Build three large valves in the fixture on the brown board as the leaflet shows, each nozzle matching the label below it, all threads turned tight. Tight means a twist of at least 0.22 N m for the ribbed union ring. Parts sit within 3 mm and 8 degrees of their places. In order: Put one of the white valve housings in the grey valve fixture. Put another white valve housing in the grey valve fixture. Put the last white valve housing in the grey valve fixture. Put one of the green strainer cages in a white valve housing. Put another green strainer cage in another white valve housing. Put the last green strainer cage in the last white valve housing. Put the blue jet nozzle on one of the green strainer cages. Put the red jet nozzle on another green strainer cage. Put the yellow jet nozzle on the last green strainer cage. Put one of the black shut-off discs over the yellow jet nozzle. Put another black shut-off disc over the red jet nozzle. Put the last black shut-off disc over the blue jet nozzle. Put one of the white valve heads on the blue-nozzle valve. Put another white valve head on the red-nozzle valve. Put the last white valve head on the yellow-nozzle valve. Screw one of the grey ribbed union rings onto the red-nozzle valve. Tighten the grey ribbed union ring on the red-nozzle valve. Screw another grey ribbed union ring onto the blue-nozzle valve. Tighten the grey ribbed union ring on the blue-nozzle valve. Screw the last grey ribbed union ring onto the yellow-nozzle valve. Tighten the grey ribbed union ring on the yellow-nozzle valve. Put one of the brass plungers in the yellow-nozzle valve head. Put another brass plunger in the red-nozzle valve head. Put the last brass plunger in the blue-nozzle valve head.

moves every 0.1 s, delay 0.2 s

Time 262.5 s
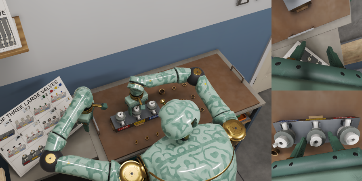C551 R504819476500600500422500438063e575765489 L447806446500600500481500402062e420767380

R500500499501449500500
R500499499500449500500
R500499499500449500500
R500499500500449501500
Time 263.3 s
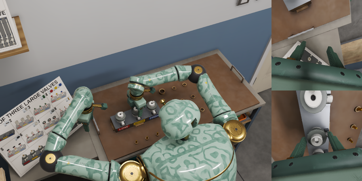C551 R504819476500600500561500421063e575758487 L447806446500600500481500402062e420767380

R500500500500449500500
R501499500500449500500
R501499499501449501500
R500499499501449501500
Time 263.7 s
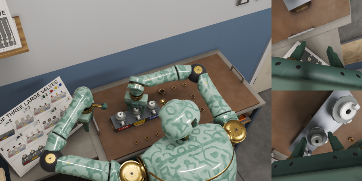C551 R504820476500600500599500486063e575756486 L447806446500600500481500402062e420767380

R500500500500450500500
R500500500500457500500
R501499500500466500500
R501499499500481500500
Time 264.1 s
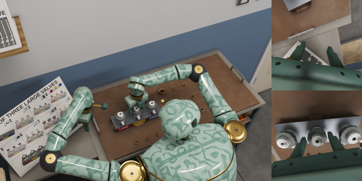C551 R504819476500600500581500558063e575755486 L447806446500600500481500402062e420767380

R500499499500494500500
hold
R501499500501500500460
R501500500501500500460
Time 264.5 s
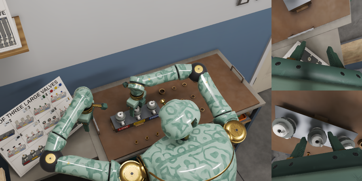C551 R504819476500600499558501581063e575754485 L447806446500600500481500402062e420767380

R501500500500500500460
R500500499500500500490
R500500499500502500490
R500500499500509500490
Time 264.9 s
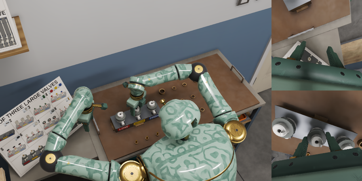C551 R504819476500600500558500582052e575754485 L447806446500600500481500402062e420767380

R500500499499518500500e500505502
R500500499499531500500
R500500499499543500500
R500500499500549500500
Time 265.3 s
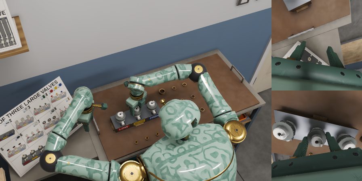C551 R504819476500600500565500576052e575755486 L447806446500600500481500402062e420767380

R500500499499549500500
R500500499499550500500
R500500499499550500500
R500500499500549500500
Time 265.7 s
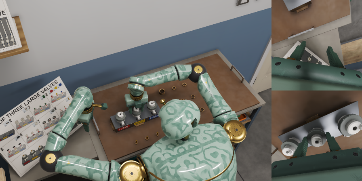C551 R504819476500600500599500513052e575756486 L447806446500600500481500402062e420767380

R500500499500550500500
R500500499499550501500e502509504
R500500499499550501500
R500500499499550500500
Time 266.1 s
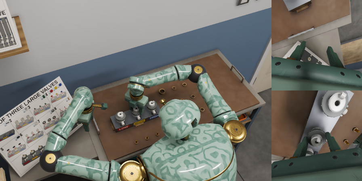C551 R505819476501600500586500449052e575757486 L447806446500600500481500402062e420767380

R500500499500550500500
R500500499500549500500
R500499499499550500500
R499499500499550500500
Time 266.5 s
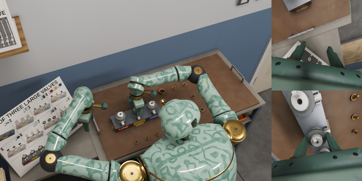C551 R505820476500600500519500402052e575760487 L447806446500600500481500402062e420767380

R500499500500550500500
R500500499500549501500e501510503
R500500499500548501500
R500500499500537500500
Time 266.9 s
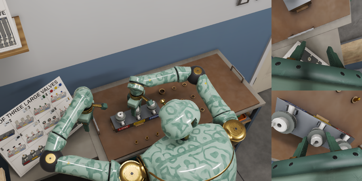C551 R505820476501600500447500415052e575762488 L447806446500600500481500402062e420767380

R500500499500525500500
R500500499500518500500
R500500500499515500500
R500500500499514500500
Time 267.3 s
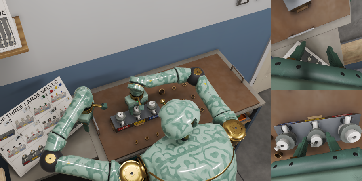C551 R505820476500600500410500457052e575765489 L447806446500600500481500402062e420767380

R500500499500515501500
R499500499500514501500
R499500499500514500500
R499500499500515500500
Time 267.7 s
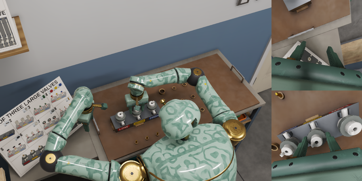C551 R505820476500600500402500478052e575766489 L447806446500600500481500402062e420767380

R499500499500515501500
R499500499500516501500
R499500499500515500500
R499500499500510500500
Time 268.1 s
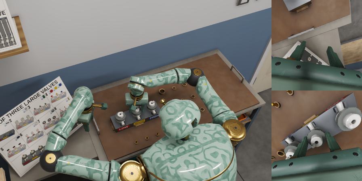C551 R505820476500600500400500498052e575767489 L447806446500600500481500402062e420767380

hold
hold
R500499499500500500500
hold
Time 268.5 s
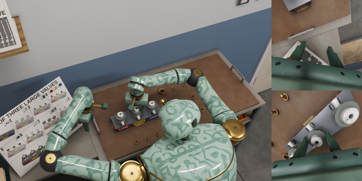C551 R505820476500600500401500511051e575768489 L447806446500600500481500402062e420767380

hold
hold
R500499499500500500500
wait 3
R500499499500500500511
hold
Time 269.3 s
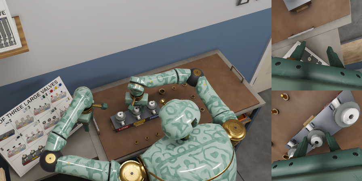C551 R505820476500600500400500510051e575768489 L447806446500600500481500402062e420767380

hold
R501500500
hold
hold
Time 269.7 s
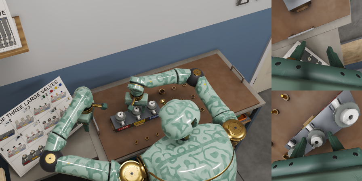C551 R505820476501600500400500510062e575767489 L447806446500600500481500402062e420767380

R500498500500501500500
R500490500500502501500
R500480499500502501500 L502499499500499500462
R500468499 L509495499500494500500
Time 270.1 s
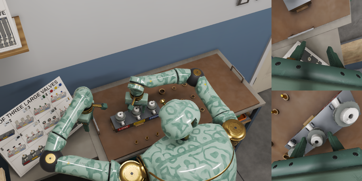C551 R505819476500600500401500511062e575767489 L447806446500600500481500402062e420767380

R503463501 L519492499500488500500
R520473506500495500500 L533496499500481500500
R538488513500491500500 L544503498500475500500
R546496517499490500500 L550509499500471500500
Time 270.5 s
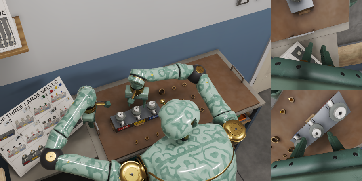C551 R505807476500600500401500512062e576760488 L451804446500600500491500400024e421765382

R547499517500489499500 L552513499500469500500
R547500516500489499500 L552515498500469499500
R548500516500489500500 L552517498500469499500
R548500516500489500500 L552518498500469499500
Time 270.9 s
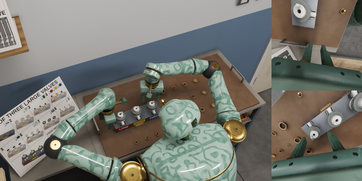C551 R525804483500600500400500495062e594758493 L474809445499600500537500407024e424759390

R548501516500489499500 L551519498501469499500
R547502516500489499500 L550519498501469499500
R546502516500489499500 L550520498500469499500
R543502515500490499500 L546518499500472499500
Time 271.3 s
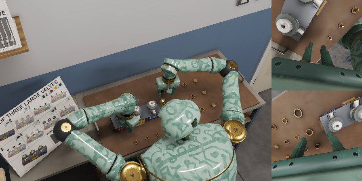C551 R545805490499600500402499479062e615758494 L496817444499600500575501434024e432752405

R537503512500492499500 L539515499501476499500
R526502508501494500500 L529511499501482499500
R517502505501496500500 L519507499500489499500
R508501503 L509503499500494499500
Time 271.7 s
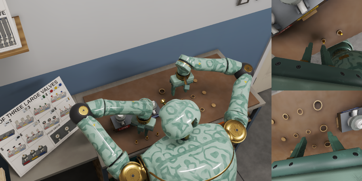C551 R563806496499600499406499466062e633759490 L514824444499600500595501468024e447747421

L503501500
hold
hold
L502501498
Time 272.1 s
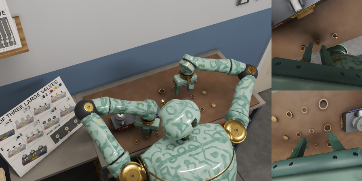C551 R566806497499600500407499464062e637760489 L517826443500600500597500476024e452745424

L503502497
L502503498
L501504499
L501507499
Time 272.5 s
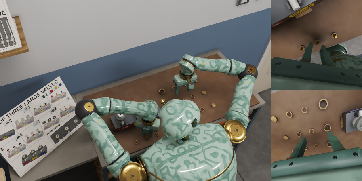C551 R566806497499600500407499464062e637760489 L518827443500600500597500476024e452746425

L500510499
L500509500
L500505500
L500502499
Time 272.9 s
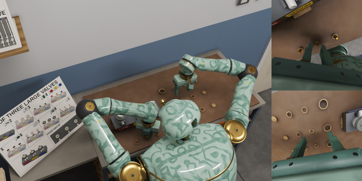C551 R566806497499600500407499464062e637760489 L518830443500600500597500475024e453748426

hold
hold
hold
L500499500500500500476
hold
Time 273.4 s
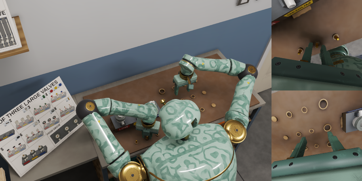C551 R566806497499600500407499464062e637760489 L518831443500600500597500476024e453749427

hold
hold
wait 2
L500491500
L499480503
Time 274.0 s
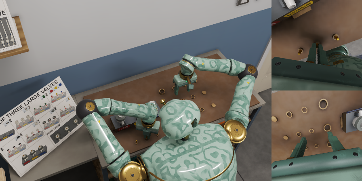C551 R566806497499600500407499464062e637760489 L518831443500600500597500476006e452749427

L495472512
L490467522
L487466529
L485467533
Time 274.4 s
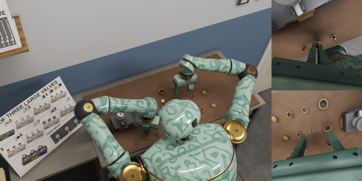C551 R566806497499600500407499464062e637760489 L517822447500600500597500476006e452745424

L484469537
L484473537
L485479536501501500500
L486486532
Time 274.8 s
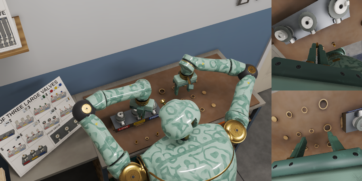C551 R566806497499600500407499464062e637760489 L511810460500600500597500476006e451741420

L489495524
L493502515
L497503507
hold
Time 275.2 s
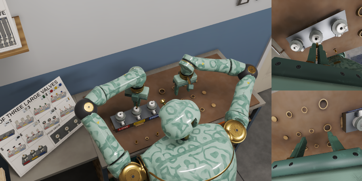C551 R566806497499600500407499464062e637760489 L505804474500600500597500475006e453742423

hold
hold
L500503499500499503500
L501507500500499505500
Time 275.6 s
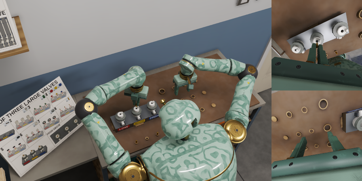C551 R566806497499600500407499464062e637760489 L504804475500600500597500475006e453743424

L501508500501500504500
L501507499
L500506499
L500505499
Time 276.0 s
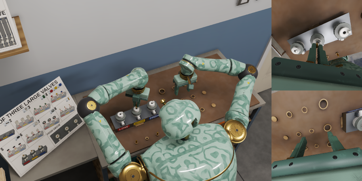C551 R566806497499600500407499464062e637760489 L504807476495600501597505475006e455743425

L500504499
L500503499
L500503500
L500502500
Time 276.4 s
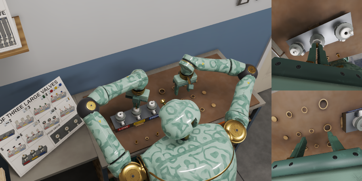C551 R566806497499600500407499464062e637760489 L504809475495600501597505475006e454744425

hold
hold
L501500499500500500513
hold
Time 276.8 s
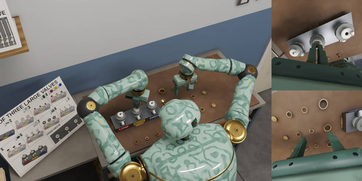C551 R566806497499600500407499464062e637760489 L504810476495600501597505475006e454745426

hold
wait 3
L500489498500500499500
L500481494
L500484478500500499500
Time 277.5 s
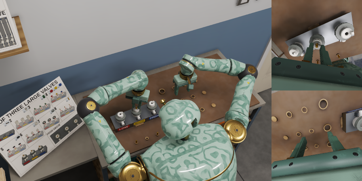C551 R566806497499600500407499464062e637760489 L505810475495600501597505475019e454745426

L501494461499501499505
L501507453
L501517452500500499500
L501525452
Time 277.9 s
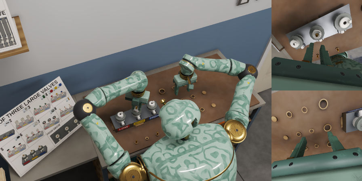C551 R566806497499600500407499464062e637760489 L505805467497600501597503475019e451740420

L501529455499500499500
L501530462
L501529470499501499500
L501523480499501498500
